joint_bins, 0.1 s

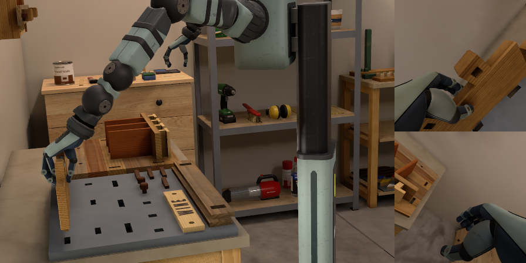R joints 149 77 34 118 52 6 -64, 468 -349 275, 1 0 -100, 98 18 1, 50, tips 13 8 105, 18 71 106, 3 71 105, -10 72 102. L joints 128 62 -29 67 -16 -10 -31, 400 694 143, 0 0 -100, -87 -50 0, 14, tips 13 -25 104, 20 -52 105, 6 -52 105, -8 -36 47. Torso joints 830. Base. Camera -289 1819 540, 29 -93 -23, -96 -29 -5

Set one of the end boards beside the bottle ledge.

128 128 128 128 128 128 128 159 128 128 128 128 128 128 128 128 128 128 128 128 129 128 127 128 128 128 128 0 128 128 127 128 128 128 128 128 128 128 128 128 128 128 128 128
